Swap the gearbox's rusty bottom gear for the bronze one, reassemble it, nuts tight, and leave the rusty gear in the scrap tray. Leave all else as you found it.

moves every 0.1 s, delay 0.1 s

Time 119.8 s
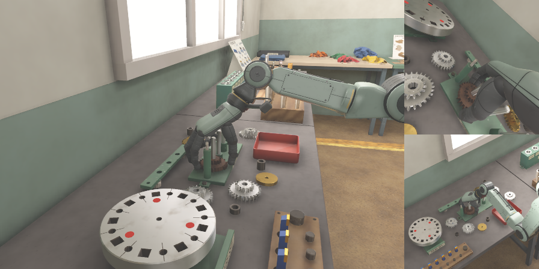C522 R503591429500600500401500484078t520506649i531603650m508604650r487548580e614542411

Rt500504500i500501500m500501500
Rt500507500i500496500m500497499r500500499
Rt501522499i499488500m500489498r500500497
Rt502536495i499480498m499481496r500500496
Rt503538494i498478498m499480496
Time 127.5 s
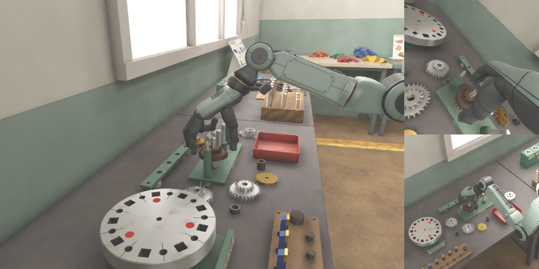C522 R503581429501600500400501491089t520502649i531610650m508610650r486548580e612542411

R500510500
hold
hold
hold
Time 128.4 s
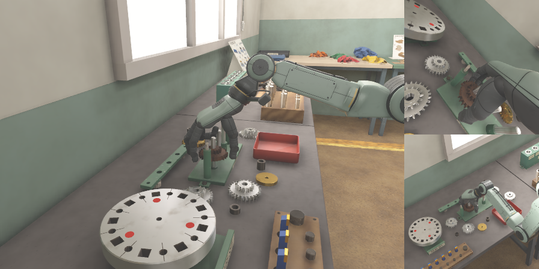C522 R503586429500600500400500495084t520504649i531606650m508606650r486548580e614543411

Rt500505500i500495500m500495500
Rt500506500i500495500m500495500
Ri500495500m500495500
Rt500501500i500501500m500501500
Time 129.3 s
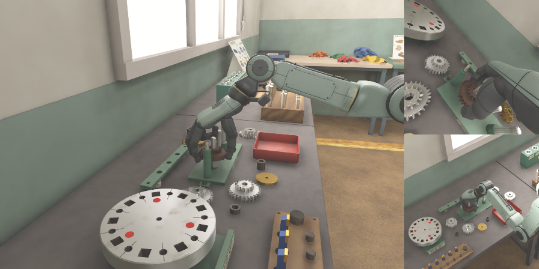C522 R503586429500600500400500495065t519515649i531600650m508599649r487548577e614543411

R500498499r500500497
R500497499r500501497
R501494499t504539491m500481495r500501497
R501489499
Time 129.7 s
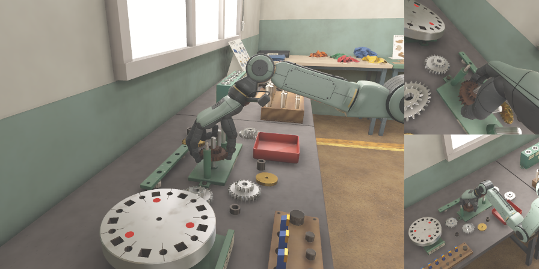C522 R503586429500600500400500495064t519515649i530598650m508597650r487549573e614543411

R500484499r500501497
R500480499
R501478499i499478497r500501498
R500478499r500501498
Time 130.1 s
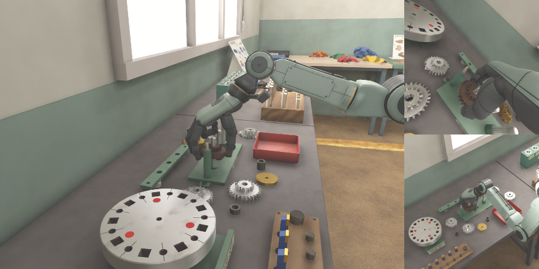C522 R503584429501600500400501495064t519515649i530598650m508597650r486550569e614543411

R500477499
R500477499
R500478499
R500477499
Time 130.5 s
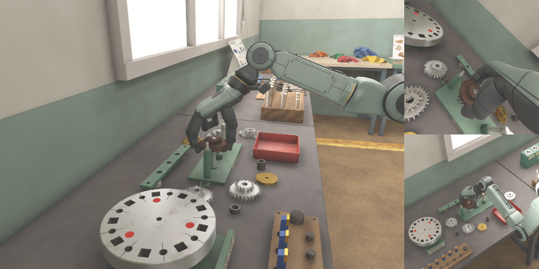C522 R503579429501600499400501495064t519515649i530599650m508597650r486551567e613542411

R500479499
R500479499
R500474499
R501475499
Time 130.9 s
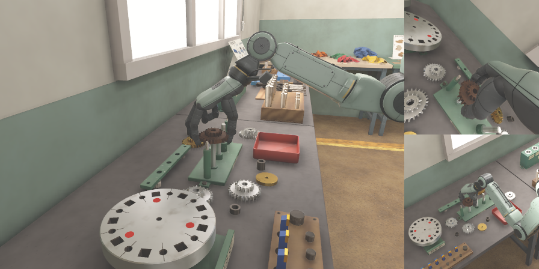C522 R503572429500600500400500495063t519516649i530599650m508596649r486551567e611542412

R502484501500498500500
R505488504500496499500
R518491512500493499500
R533496520500490500500
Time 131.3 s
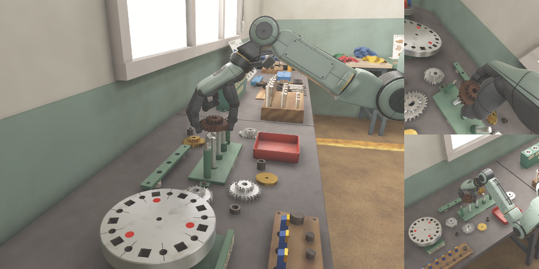C522 R504564430500600500400500492063t519516649i530599650m508596649r486551567e609541413

R542501526500489500500
R545505528500488500500
R545507528500487500500
R544507528500487499500
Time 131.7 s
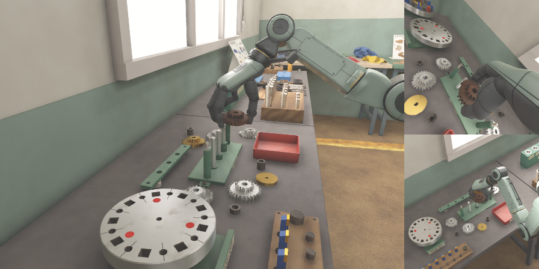C522 R521564440499600500403500476063t519516649i530599650m508596649r486551567e618543415

R544507528500488499500
R544508528500488499500
R544508527500488499500t503539491m499483496r500501500
R541510526500488499500
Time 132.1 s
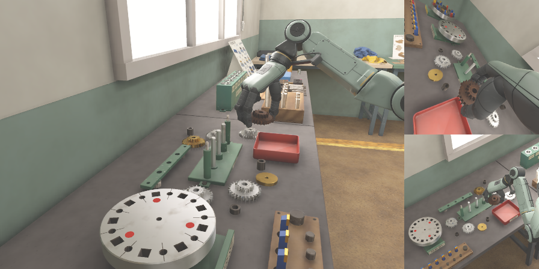C522 R541568452499600500409499458063t519516649i530599650m508596649r486551567e625544416

R533519521500489498500
R525528516500491498500
R515528509500495499500
R506522503
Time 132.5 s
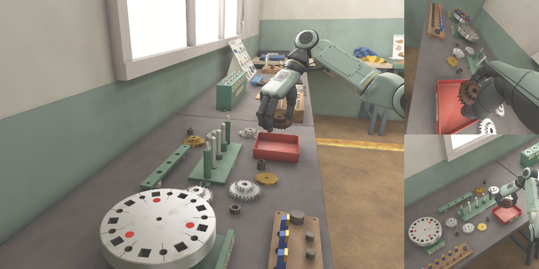C522 R556577462499600500418499443062t519516649i530599650m508595649r486552567e628545418

R501512500501500499500
hold
hold
hold
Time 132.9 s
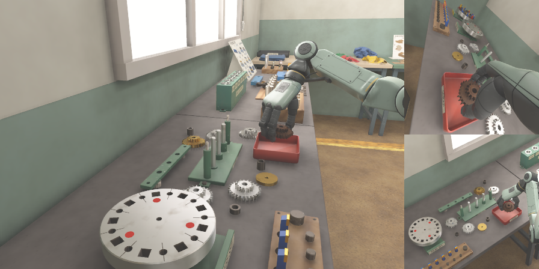C522 R557583462500600500418500442062t519516649i530599650m508595649r486552567e629545417

hold
R505505497
R509512495
R506517497
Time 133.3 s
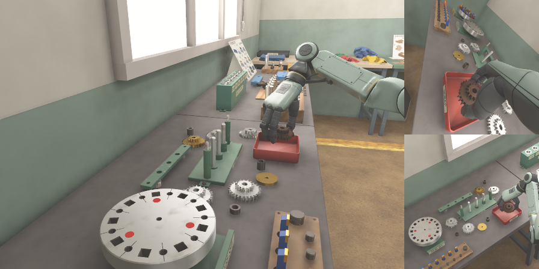C522 R558585462500600500418500442062t519516649i530599650m508595649r486552567e630545416

R502517499
R500513500
R500508500
R500503500
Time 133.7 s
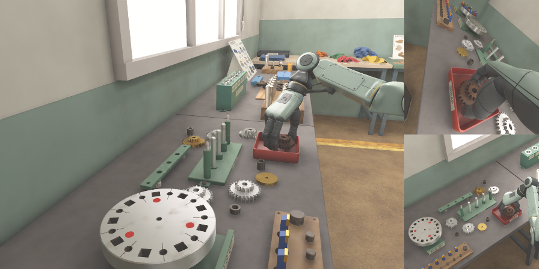C522 R559592461500600500418500442062t519516649i530599650m508595649r486552567e632545414

hold
hold
hold
hold
R500501500t501520497i500489499m500492499
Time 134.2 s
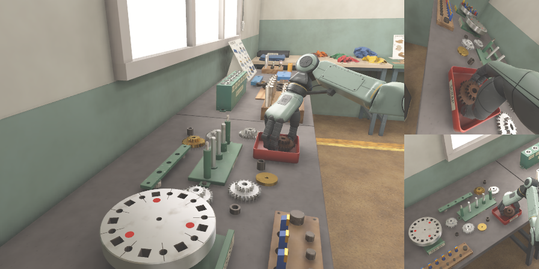C522 R559593461500600500418500442062t519516649i530599650m508595649r486552567e632545414

R500502499t501500500i500499500m500499500
Rt500499500i500501500m500501500
hold
R500500500t500502500i500501500m500501500
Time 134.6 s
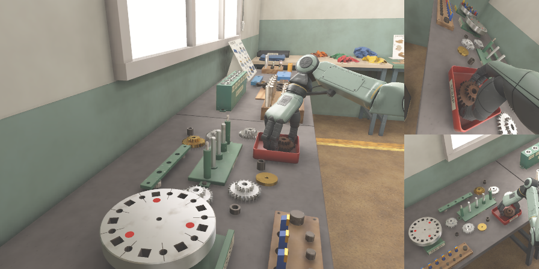C522 R559593461500600500418500442067t519512649i530600650m508596649r486552567e632545414

Rt500501500i500502500m500501500
Rt500497500i500505500m500505500r500500501
Rt500492500i500510500m500510500r500498505
Rt501489500i500514500m500514500r500499506
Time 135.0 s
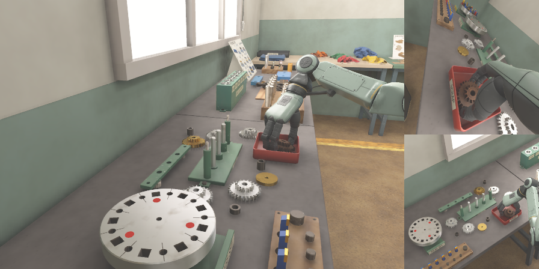C522 R559593461500600500418500442072t519510649i530603650m508600649r486552568e632545414

Rt501493500i500512500m500514500r500499506
Rt500498500i500503500m500510500r500499506
Rt500501500i500496500m500506500r500499505
R500497500i500494500m500502500r500498505
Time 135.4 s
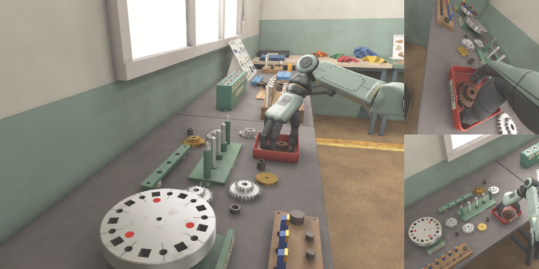C522 R559593461500600500418500442094t519502649i530615650m508615650r487550576e632545414

R500493500i500496500
R500485500i500497500m500495500
R500479500m500493500
R500480500
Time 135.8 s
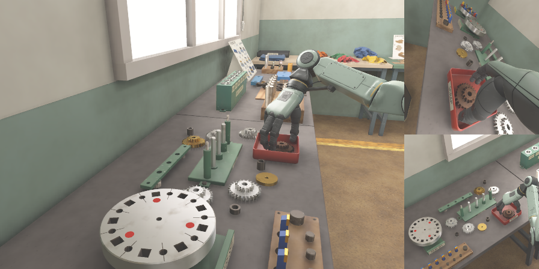C522 R559589461500600500418500442090t519503649i530609650m508613650r487548580e632545414

R500484500
R500491500
R500497500
hold
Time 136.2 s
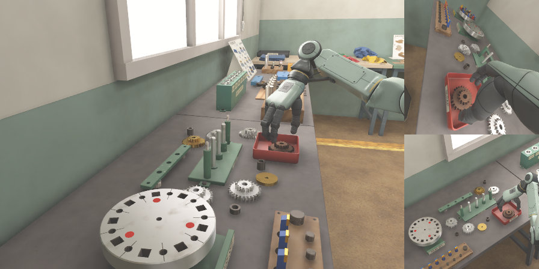C522 R559583461500600500418500442087t519503649i530609650m508609650r487548580e631545415

hold
hold
hold
R500501500
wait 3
Ri500501500m500498500
Rt500496500i498505500m499486498
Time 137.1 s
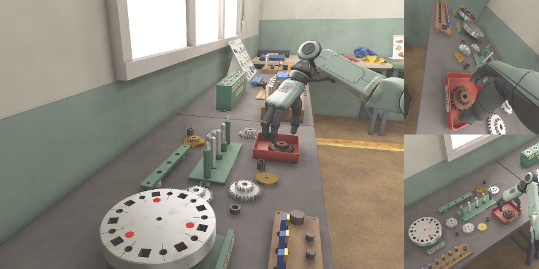C522 R559583461500600500418500442087t519503649i530609650m508609650r487548580e631545415

Rt500491500i494511500m498463481
Rt500486499i492510500m499448454
Rt500488499i492510498m501462447
Rm502483463
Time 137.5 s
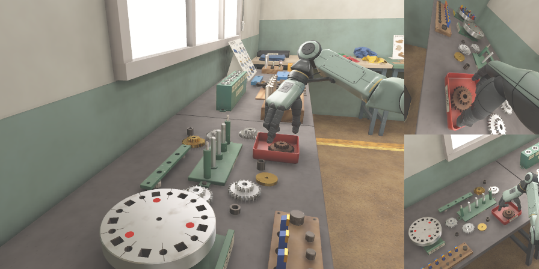C522 R559583461500600500418500442081t519491648i523621650m506560617r487548580e631545415

hold
Rm500499495
hold
hold
hold
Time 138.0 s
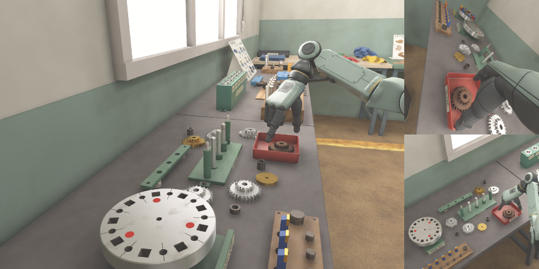C522 R559583461500600500418500442082t519487647i520623649m508553590r487548580e631545415

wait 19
R500489500t500506501i499498500
R500476500499500500500t500509501i499494501
R496466501498502500500t500512501i500492500
R489461503498504499500t500511500i500494499
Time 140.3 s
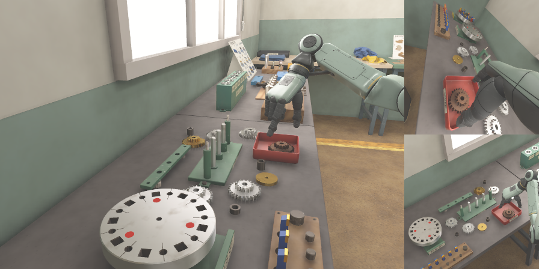C522 R559576461500600499418500443070t519494649i519614651m508553590r487548580e630545416

R477468506498507499500t500511500i500495498
R465479509498510500500t500510500i500494499
R456489510498511500500t500509497i500492500
R450496511498511500500t501510490i500491496
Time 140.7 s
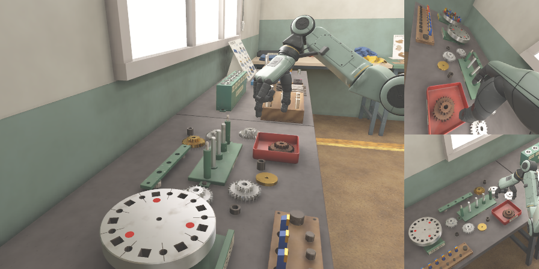C522 R547564464501600497412499453053t519508649i520607650m508553590r487548580e623543424

R448499512498511500500t501511484i500490490
R448499512498512501500t501507487i501490485
R447499512498512501500t501505491i501496492
R447499512498512501500t501502496i502497492
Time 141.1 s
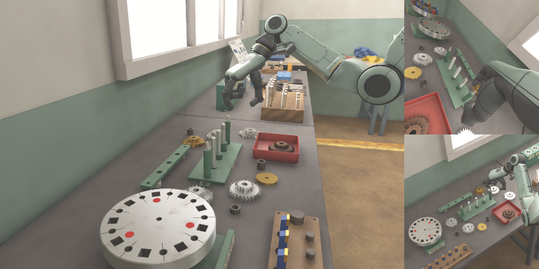C522 R525563469501600492405498469033t521520633i520593637m508553590r487548580e611538431

R447500513499512501500i501498495
R448501512500513501500
R451503511501512501500
R456509510501511501500
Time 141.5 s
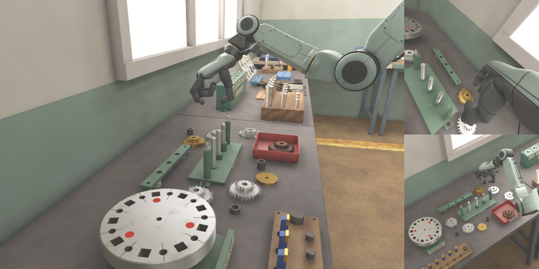C522 R501563475500599490401499487030t522522630i522590631m508553590r487548580e598530437

R466522508501510501500
R478535506501508502500
R489544503501505502500
R498547501
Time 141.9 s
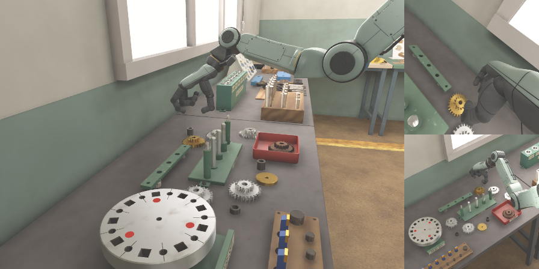C522 R488574478498599490400498500031t522522630i522590631m508553590r487548580e589525439

R501540500
R502529500
R501516500
R501506500501500500500
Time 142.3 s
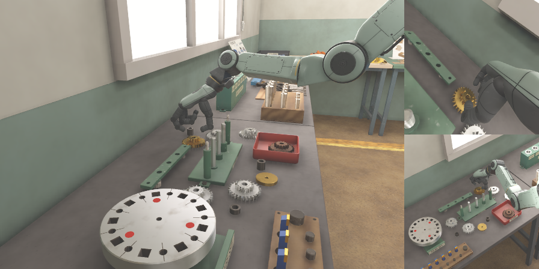C522 R488589478498600491400498501031t522522630i522590631m508553590r487548580e589525439

hold
hold
hold
hold
R500507500500498500500
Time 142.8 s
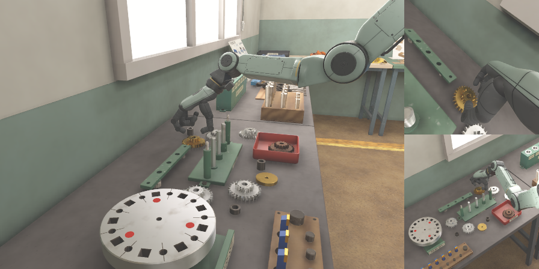C522 R488589478498600491400498501031t522522630i522590631m508553590r487548580e589525438

R501513500500496500500
R501515501500496501500
R500513501500496501500
R500507500
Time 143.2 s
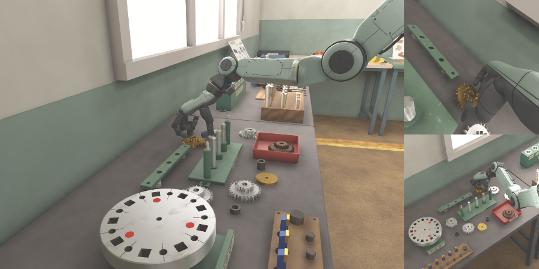C522 R488594478498600491400497496031t522522630i522590631m508553590r487548580e588524440

hold
hold
hold
hold
R499502500500502500500t500501498i500498499
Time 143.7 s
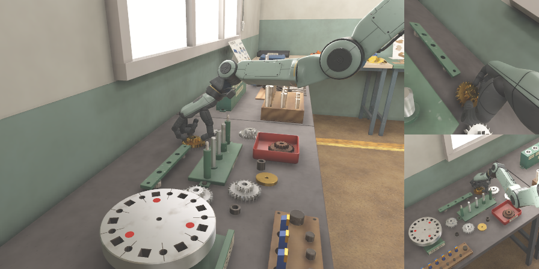C522 R488596478498600491400497494031t522522630i522590631m508553590r487548580e588523440

R499504499500503499500t501504498i501495499
R499503499500502499500
R500501500500501500500t501504500i501495500
R500500500t500500501i500495500
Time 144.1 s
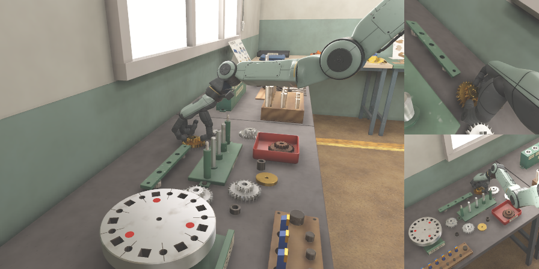C522 R488597478498600491400498497026t522525628i522586630m508553590r487548580e587523440

Rt500503500i500497499
Rt501511497i502490496m500500497r500501497
Rt501519494i503484492m500499496r500500496
Rt502520494i504481492
